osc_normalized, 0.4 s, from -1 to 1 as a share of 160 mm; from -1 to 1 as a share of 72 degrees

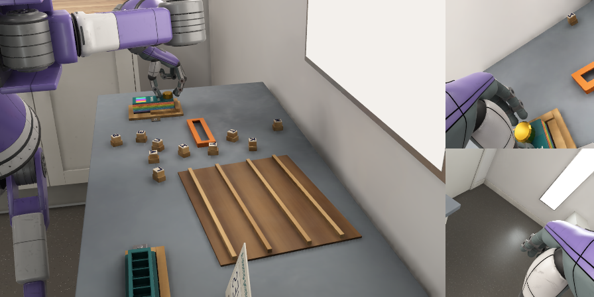R 355 -9 281, 0 0 -100, 100 0 0, 96, tips 15 -12 123, 21 106 124, 4 106 125, -13 107 122. L -271 466 54, 0 0 -100, 12 -99 0, 33, tips 15 -23 125, 24 -71 125, 6 -70 126, -10 -40 66. Base. Camera 1095 374 532, -89 16 -43, 19 98 -3

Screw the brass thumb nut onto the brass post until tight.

[0.000, 0.000, 0.000, 0.000, 0.000, 0.000, -1.00, 0.000, 0.000, 0.000, 0.000, 0.000, 0.000, 0.000, 0.000, 0.000, 0.000, 0.000, 0.000, 0.006, 0.006, 0.005, 0.001, -0.002, 0.447, 0.31, 0.000, 0.000, 0.000, 0.000, 0.000, 0.000, 0.000, 0.000, 0.000, 0.000, 0.000, 0.000, 0.000, 0.000, 0.000]
